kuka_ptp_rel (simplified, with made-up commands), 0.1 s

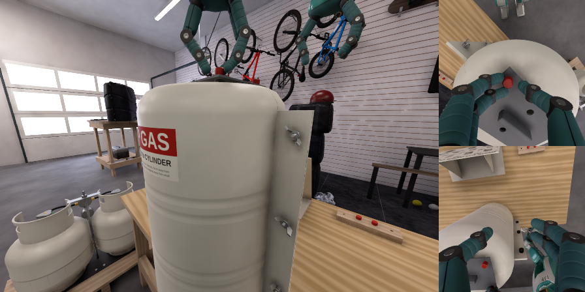R joints 126 67 -88 62 -69 108 -10, 543 -327 1202, 1 0 -100, -84 -54 -1, 59, tips 0 -39 146, 12 37 147, -12 38 147. L joints 129 29 -80 67 116 -97 -33, 474 -56 1145, 1 -1 -100, 19 98 -1, 18, tips 0 18 145, 12 -21 147, -12 -13 144. Torso joints 462. Base. Head -10 12. Camera 199 -15 1062, 96 -16 -21, -17 -99 0

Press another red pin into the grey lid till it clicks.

R: PTP_REL {A1 0.01, A2 -0.12, A3 -0.01, A4 -0.08, A5 -0.01, A6 0.01, A7 0.03}
R: GRIP(59.6)
L: PTP_REL {A1 -0.05, A2 0.09, A3 0.00, A4 0.06, A5 -0.01, A6 0.02, A7 -0.04}
L: GRIP(26.3)
L: SET_index({index_x 0.0, index_y 1.2, index_z -0.4})
L: SET_middle({middle_x 0.0, middle_y -1.9, middle_z 0.2})
